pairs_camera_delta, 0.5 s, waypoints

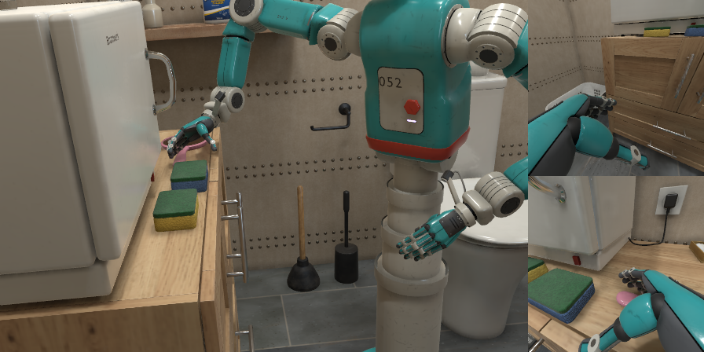R -149 -52 1036, 9 84 -54, -100 8 -4, 63, tips 10 -14 78, 14 76 78, 3 77 79, -8 77 76, -19 75 63. L 259 110 879, -59 45 67, 61 -29 74, 63, tips 10 8 81, 14 -69 82, 3 -70 83, -8 -70 80, -19 -69 68. Camera 1154, -6 -93 -36

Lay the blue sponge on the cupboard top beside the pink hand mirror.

R: position x=+3 y=+20 z=-35 rotation rx=+0.5 ry=-0.4 rz=-0.3 thumb thumb_x=+0 thumb_y=+0 thumb_z=+0 index index_x=+0 index_y=+0 index_z=+1 middle middle_x=+0 middle_y=+0 middle_z=+0 ring ring_x=+0 ring_y=+1 ring_z=+0 little little_x=+0 little_y=+0 little_z=+0 | L: position x=+0 y=+0 z=+0 rotation rx=+0.0 ry=+0.0 rz=+0.1
